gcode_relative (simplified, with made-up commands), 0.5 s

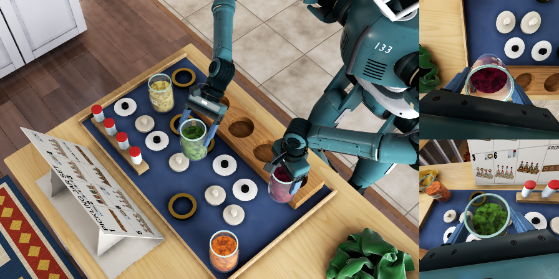R 631 -112 160, 69 32 -64, 42 -91 0, 82. L 492 148 162, 9 -1 -100, -9 -100 0, 81. Base. Camera 1039 682 1497, -28 -47 -84, -84 54 -2

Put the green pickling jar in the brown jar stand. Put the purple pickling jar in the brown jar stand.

T1 G91 G1 X-114.7 Y-7.2 Z10.6 A0.1 B0.3 C9.1 S69.0
T2 G91 G1 X-62.5 Y-27.2 Z-3.2 A-0.1 B0.2 C-1.7 S69.0
